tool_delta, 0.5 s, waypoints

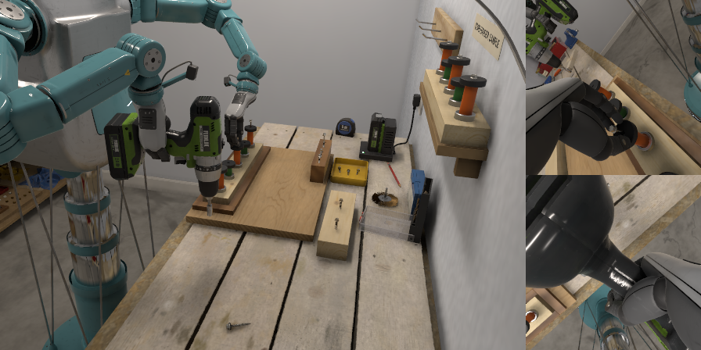R -190 391 922, 9 68 73, -9 74 -67, 0, tips 20 57 110, 21 45 88, 5 37 79. L -60 509 1272, 7 100 -3, 36 0 93, 20, tips 15 -29 124, 21 -65 125, 4 -64 125. Base. Camera 648, 1 44 90, 100 -3 0

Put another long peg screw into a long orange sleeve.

R499498496498501499500t509529474i499491490m501498490 L494502471499500490501t500500500i500500500m500499500 B500500500
